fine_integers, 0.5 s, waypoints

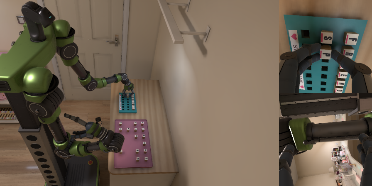R 176 -250 582, -95 29 -11, 10 -4 -99, 126, tips 0 -75 146, 12 74 147, -12 74 147. L 507 510 45, -3 0 -100, 100 -3 -3, 17, tips 0 17 145, 12 -17 146, -12 -16 146. Base. Camera 389 -869 1410, 12 71 -69, 99 -7 10
17626,-24963,58167,-14275,-10499,9473,12610,0,-7484,14559,1152,7362,14674,-1152,7362,14674,50728,51008,4467,-22348,-21773,319,1691,0,1728,14468,1151,-1707,14622,-1152,-1638,14648,0,0,0

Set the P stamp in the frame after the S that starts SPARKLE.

17636,-24949,58168,-14267,-10502,9467,12610,0,-7483,14560,1152,7361,14675,-1151,7361,14675,50710,50978,3610,-22291,-21839,304,274,0,728,14119,1151,-783,14299,-1151,-727,14331,-35,73,2
